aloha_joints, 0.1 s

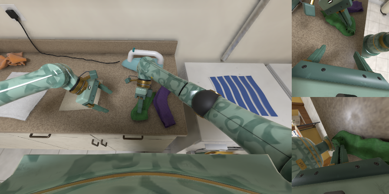R joints 53 -3 -60 54 130 -137 27, 355 30 937, -67 15 -73, 71 -15 -68, 4. L joints 54 62 -72 116 109 -66 -29, 373 177 997, 0 -57 -82, -100 1 -1, 89. Torso joints 437. Base. Head 0 58. Camera 105 0 1460, 53 0 -85, 0 -100 0
[0.949, 1.084, -1.261, 2.023, 1.907, -1.147, -0.511, 0.81, 0.918, -0.055, -1.054, 0.940, 2.275, -2.397, 0.463, 0.03, 0.437, 0.000, 0.000, 0.000, -0.001, 1.013]

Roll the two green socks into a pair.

[0.949, 1.084, -1.261, 2.023, 1.907, -1.147, -0.511, 0.81, 0.941, -0.099, -1.040, 0.796, 2.311, -2.427, 0.404, 0.00, 0.437, 0.000, 0.000, 0.000, -0.001, 1.013]
